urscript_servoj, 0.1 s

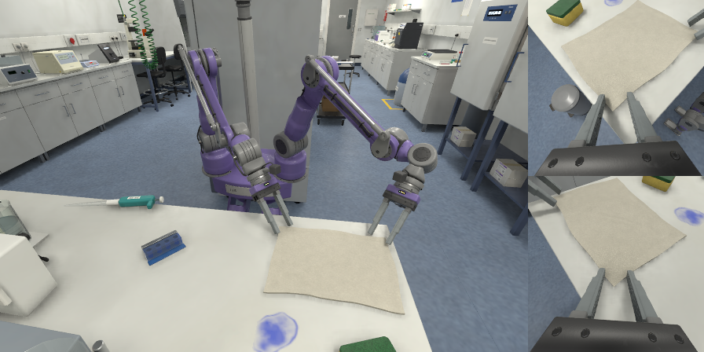R joints -35 10 120 8 42 161, 422 193 20, 44 50 -74, 75 -66 0, 40. L joints 49 22 117 49 84 88, 423 462 21, 52 -42 -74, -62 -78 0, 40. Torso joints 264. Camera 995 244 528, -85 -15 -51, -17 99 -2
servoj([-0.6164, 0.1722, 2.1008, 0.1336, 0.7341, 2.8030]) # right
rq_move(128) # right
servoj([0.8535, 0.3774, 2.0375, 0.8547, 1.4678, 1.5322]) # left
rq_move(128) # left
set_torso([0.264])

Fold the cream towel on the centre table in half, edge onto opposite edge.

servoj([-0.6158, 0.1796, 2.1104, 0.1332, 0.7357, 2.8026]) # right
servoj([0.8528, 0.3798, 2.0447, 0.8534, 1.4674, 1.5331]) # left
